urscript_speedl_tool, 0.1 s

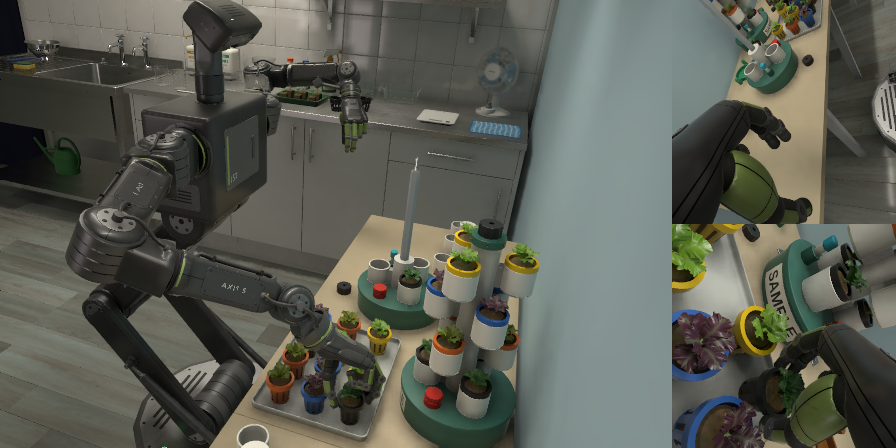R 65 680 686, 9 95 -29, 96 0 29, 46, tips 15 15 124, 24 77 125, 7 76 125, -10 40 61, -21 40 55. L 61 472 1534, 0 100 -1, -19 1 98, 61, tips 15 -8 124, 23 -85 125, 7 -85 125, -10 -40 66, -21 -39 60. Base. Camera 734, 2 44 90, 100 -6 0

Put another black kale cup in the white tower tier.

speedl(in_tool([0.000, 0.000, 0.000, 0.00, 0.00, 0.00]), a=5) # right
rq_move(171) # right
set_thumb([0.000, 0.000, 0.000]) # right
set_index([0.000, 0.000, 0.000]) # right
set_middle([0.000, 0.000, 0.000]) # right
set_ring([0.000, 0.004, -0.009]) # right
set_little([-0.001, 0.006, -0.012]) # right
speedl(in_tool([0.000, 0.000, 0.000, 0.00, 0.00, 0.00]), a=5) # left
rq_move(92) # left
set_thumb([0.000, 0.000, 0.000]) # left
set_index([0.000, 0.000, 0.000]) # left
set_middle([0.000, 0.000, 0.000]) # left
set_ring([0.000, 0.000, 0.000]) # left
set_little([0.000, 0.000, 0.000]) # left
set_base([0.000, 0.000, 0.00])
